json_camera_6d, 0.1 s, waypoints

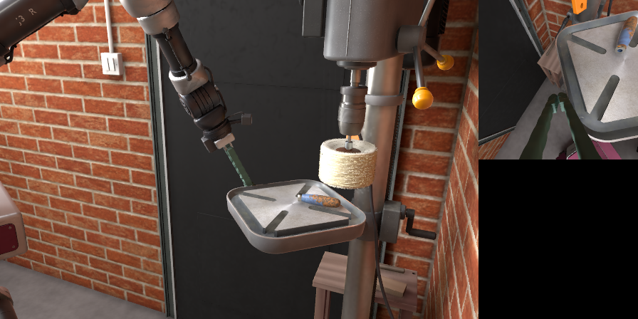R 24 64 1013, 45 79 42, 30 31 -90, 0. Camera 1355, 0 -94 -33
{"arm": {"position": [0.024, 0.064, 1.013], "rotation": [0.844, -0.528, 0.096, 0.299, 0.314, -0.901], "gripper": 0.000}}

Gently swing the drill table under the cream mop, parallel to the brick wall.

{"arm": {"position": [0.016, 0.075, 0.982], "rotation": [0.828, -0.547, 0.121, 0.333, 0.307, -0.892], "gripper": 0.000}}
